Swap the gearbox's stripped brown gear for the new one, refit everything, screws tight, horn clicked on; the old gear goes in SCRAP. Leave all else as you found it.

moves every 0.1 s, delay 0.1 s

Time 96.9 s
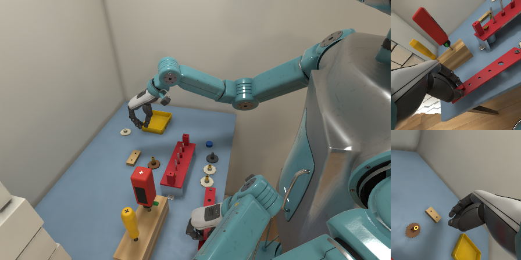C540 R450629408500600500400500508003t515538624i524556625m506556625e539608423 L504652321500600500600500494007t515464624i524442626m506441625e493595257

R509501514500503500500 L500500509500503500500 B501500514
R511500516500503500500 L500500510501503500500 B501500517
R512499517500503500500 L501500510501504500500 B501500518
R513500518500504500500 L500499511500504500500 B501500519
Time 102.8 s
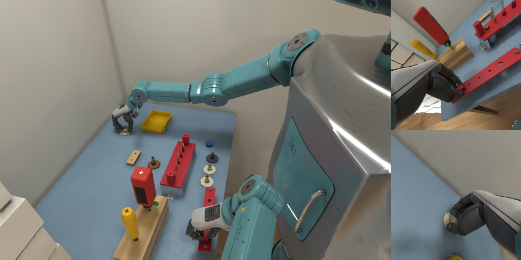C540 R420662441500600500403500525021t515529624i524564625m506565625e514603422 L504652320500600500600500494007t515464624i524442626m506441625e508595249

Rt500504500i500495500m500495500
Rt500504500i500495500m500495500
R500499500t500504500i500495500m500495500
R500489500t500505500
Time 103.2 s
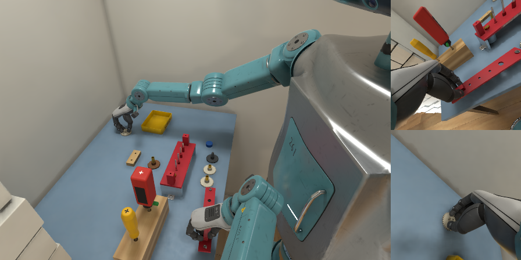C540 R420662441500600500403500525010t515533624i524558626m506559625e514603422 L504652320500600500600500494007t515464624i524442626m506441625e508595249

R500477500t500503499i500499499m500499499
R499465501t501507498i499498499m500497498
R499456501t501510496i499496498m500495497
R499451500t501508497i499497499m500496498
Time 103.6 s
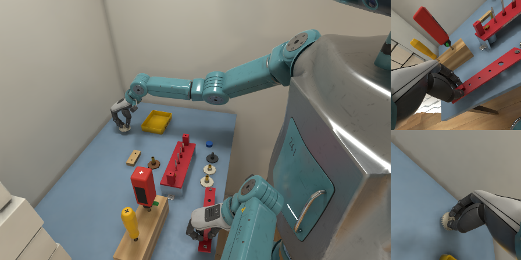C540 R420651441500600500403500525007t515535624i524557625m507558625e515601426 L504652320500600500600499494007t515464624i524442626m506441625e508595249

R502452497t500509497i499495498m499494498
R512463486500498500500t500510497
R522475475500496499500t501511496i499494498m499493497
R529488468499495499500t501512497
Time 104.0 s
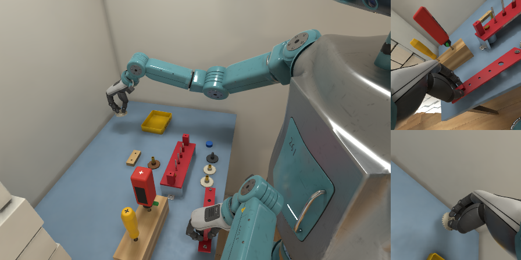C540 R423633438499600501403499523006t515536624i524556625m506557625e519602430 L504652320501600500600499494007t515464624i524442626m506441625e508595249

R532494465499495499500
R533497463500494499500
R533498462500494499500
R533498463499494500500
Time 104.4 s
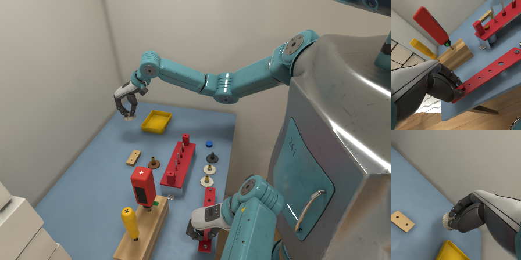C540 R437630423500600501401499515005t515536624i524555625m506557625e528609432 L504652320501600500600499494007t515464624i524442626m506441625e508595249

R531498465499495500500
R525498472499496499500e511506502
R517499480499497499500
R509500489500498499500
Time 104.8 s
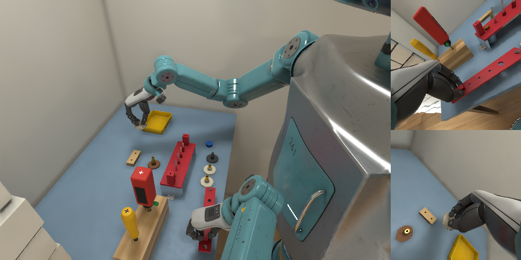C540 R449628410499600500400499509005t515536624i524555625m506557625e534612433 L504652320501600500600499494007t515464624i524442626m506441625e508595249

Rt500508497i499497499m500495498
hold
hold
R499501500
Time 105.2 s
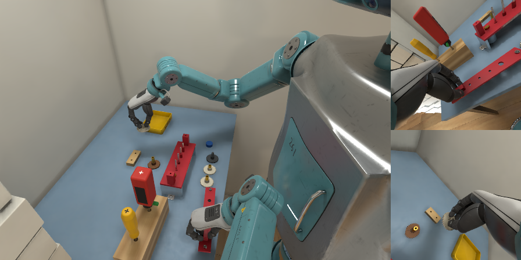C540 R450628408500600500400500508006t515536624i524556625m506557625e534612433 L504652320500600500600500494007t515464624i524442626m506441625e508595249

R498500498 L500500498 B500500498
R497500495500499500500 L500500497500499500500 B500500495
R496500493500498500500 L500500496500498500500 B499500492
R494500491500498500500 L500500494500498500500 B499500490
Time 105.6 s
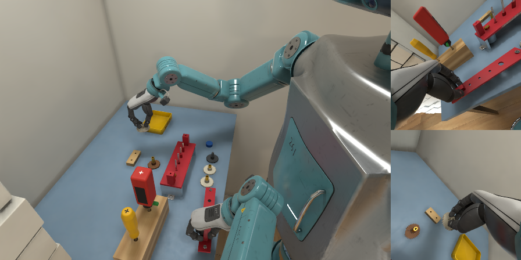C540 R450628408500600500400500508006t515536624i524556625m506557625e534613432 L504652320500600500600500494007t515464624i524442626m506441625e507595250

R493500488500497500500 L500500493500497500500 B499500489
R491500486500497500500 L500500491500497500500 B499500487
R490500484500497500500 L500500491500497500500 B499500484
R489500483499497500500 L500500490500496500500 B499500482
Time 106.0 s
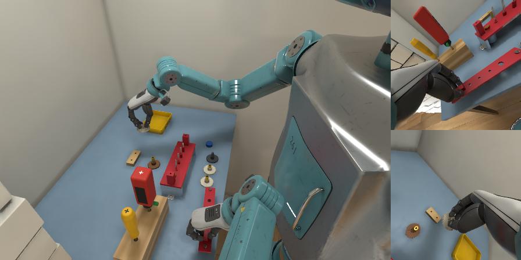C540 R450628408500600500400500507006t515536624i524556625m506557625e534612431 L504652320500600500600500494007t515464624i524442626m506441625e506595250

R488500481499496500500 L500500489500496500500 B499500481
R487500480500495501500 L500500488500496500500 B499500480
R487500479500495501500 L500500487500496500500 B499500479
R487500479500496500500 L501500487500495500500e502498491 B499500478
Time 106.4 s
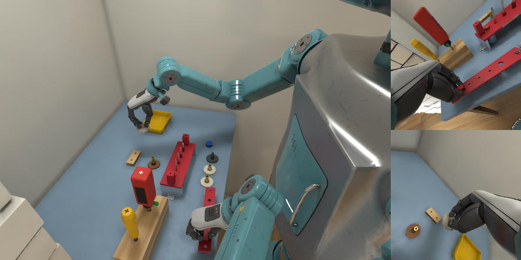C540 R450629408500600500400500507006t515536624i524556625m506557625e536612429 L504652320500600500600500494007t515464624i524442626m506441625e503595251

R486499478500496500500 L501500487500495500500 B498500477
R486500477500495500500 L500500486500495500500 B498500477
R486500477500495500500 L500500486500495500500 B499500477
R486500477500495500500 L500500486500495500500 B499500477
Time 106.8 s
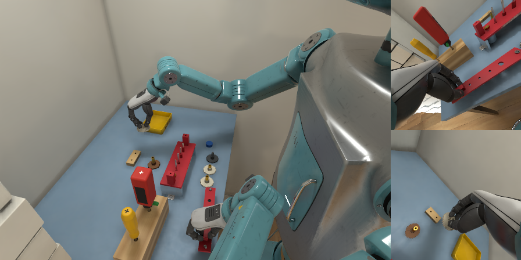C540 R450628408500600500400500508006t515536624i524556625m506557625e537611427 L504652320500600500600500495007t515464624i524442626m506441625e499595253

R486500478500495500500 L500500487500496500500 B499500478
R487500479500496501500 L500500488500496500500 B498500479
R487499480500496501500 L500500488500496500500 B498500480
R488500481500496500500 L500500488499496500500 B499500480
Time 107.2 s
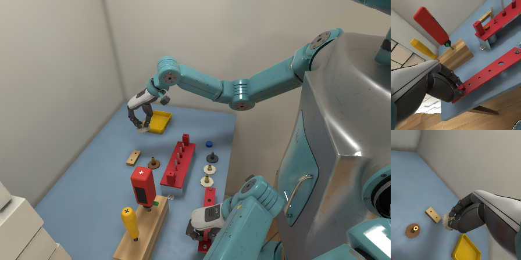C540 R450629408500600500400500508006t515536624i524556625m506557625e538609425 L504652321500600500600500494007t515464624i524442626m506441625e496595254

R489500483500496500500 L501500490499496500500e500499494 B499500482
R490501485500497500500 L500500491500496500500t504487496i498510496e500498495 B499500484
R492500486500497500500 L500499492500497500500 B499500486
R493499488500497500500 L500499493500498500500 B499500488
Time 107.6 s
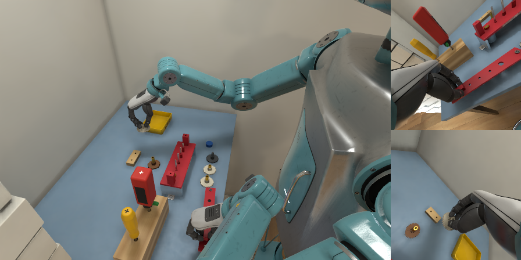C540 R450629408500600500400500508006t515536624i524556625m506557625e539608423 L504652321500600500600500494007t516464625i524443626m506441624e493595256

R494500490 L500500494500498500500 B499500490
R495500492500499501500 L500500495500498500500 B500500492
R496500495500499501500 L500500497 B500500494
R498500497 L500500499
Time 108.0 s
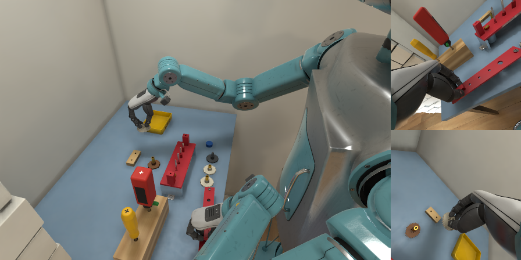C540 R450629408500600500400500508006t515536624i524556625m506557625e540607423 L504652321500600500600500494007t516464625i524443626m506441624e492595257

hold
hold
hold
L500500500
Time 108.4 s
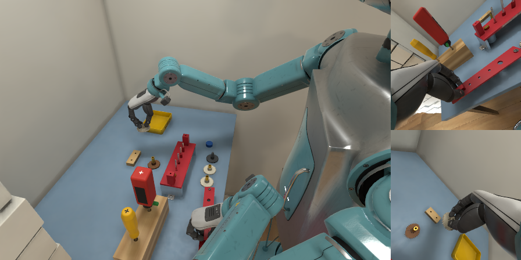C540 R450628408499600500400499508006t515536624i524556625m506557625e540607423 L504652321500600499600500494007t516464625i524443626m506441624e492595257

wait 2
R500501500
Rt500508498i499498500m500494497e502497499 L500501500e502497499
R500501500e503493498 Le504493499
Re505489497 Lt502487496e505489499
Re506487496 Le506487499
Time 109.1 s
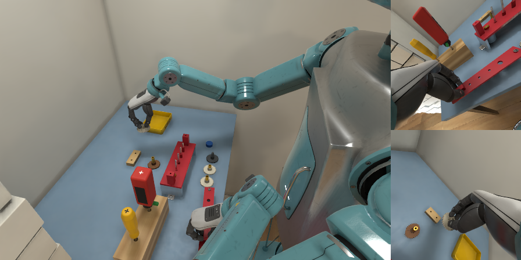C540 R450629408499600500400499508006t515535624i523556626m506557625e541605422 L504652321500600499600500494007t516464625i524443626m506441624e493592257

Re506485496 Le507486499
Re506485496 Le507486499
R500500500e505485496 L500500500e507487499
Re505487496 Le506488499
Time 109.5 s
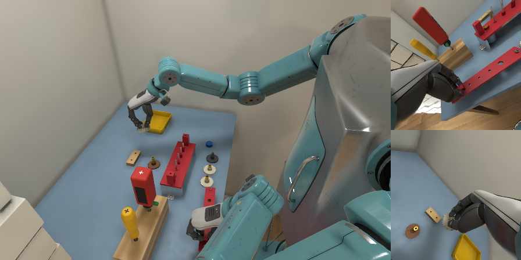C540 R450629408500600500400500508006t515535624i523556626m506557625e543598420 L504652321500600499600500494007t515464625i524443626m506441624e496586257

R500500500e503490497 L500499500e504490500
R500499500e502494498 Le502494500
hold
hold
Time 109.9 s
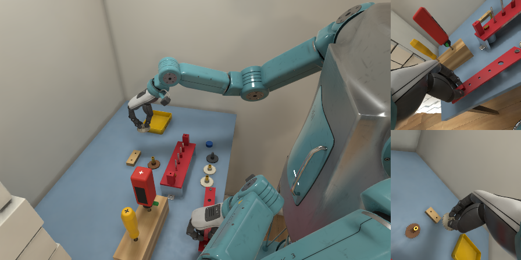C540 R450629408500600500400500508006t515535624i523556626m506557625e544595419 L504652321500600499600500494007t515464625i524443626m506441624e497584257

R501500499
R508500492500499500500
R516501484500497500500
R524502475500495500500
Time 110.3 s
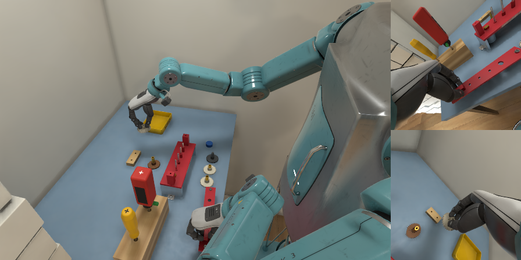C540 R452629406500600500400500507006t515535624i523556626m506557625e547598419 L504652321500600499600500494007t515464625i524443626m506441624e497584257

R530503469500495500500
R533504465500494499500i500496498
R533504464500494499500t500510496m500494497
R533504465500494499500t500512496i499496498m500493497
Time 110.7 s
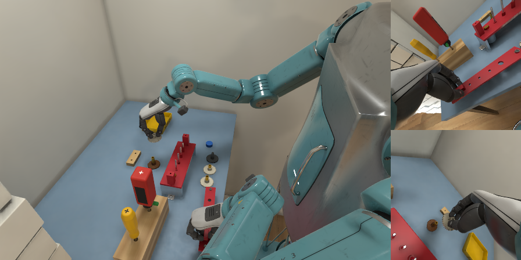C540 R465630393499600500400499499006t515535624i524555625m506557625e555605418 L504652321500600499600500494007t515464625i524443626m506441624e497584257

R532504466500494499500i499496499
R527503472499495500500
R520503479499496500500t500510497i499497499
R513507487500497499500t500508497m499494497
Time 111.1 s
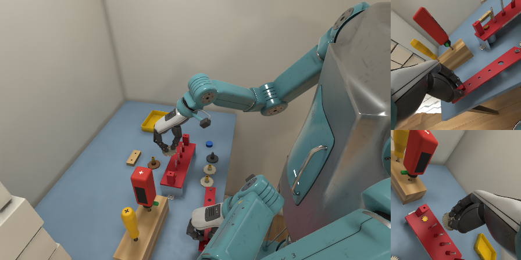C540 R478631380499600500400499491006t515536624i524555625m507557625e562609416 L504652321500600499600500494007t515464625i524443626m506441624e497584257

R507509493t500508498i499498499
R502506497
R501503499
hold
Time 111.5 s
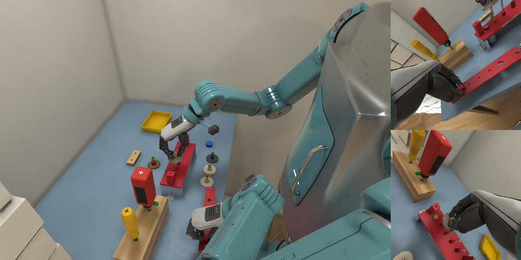C540 R481634377500600500401500489006t514535624i523556625m506557625e564610415 L504652321500600499600500494007t515464625i524443626m506441624e497584257

R500500500
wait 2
R500501500
R500503499
R500505499
